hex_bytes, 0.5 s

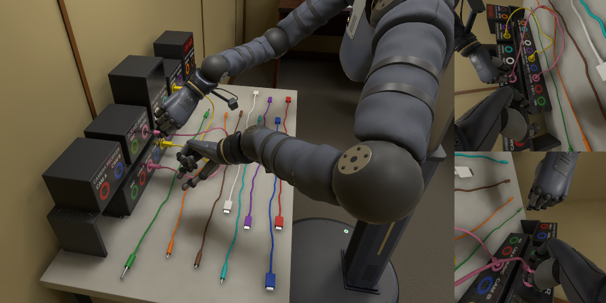R -179 507 738, -69 71 15, -21 1 -98, 3, tips 14 34 125, 16 58 126, 7 45 64, -10 42 57, -22 42 52. L -105 533 576, -69 66 -29, 39 0 -92, 12, tips 15 -27 124, 15 -66 126, 7 -43 74, -10 -40 66, -21 -39 60. Base. Camera 673, 0 61 79, 100 0 0

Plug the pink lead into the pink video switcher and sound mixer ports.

7E180581C800800800FFF800800800800800800800800800800800800800800800800800800800800800DE7800800800800800800800800800800800800800800800800800800
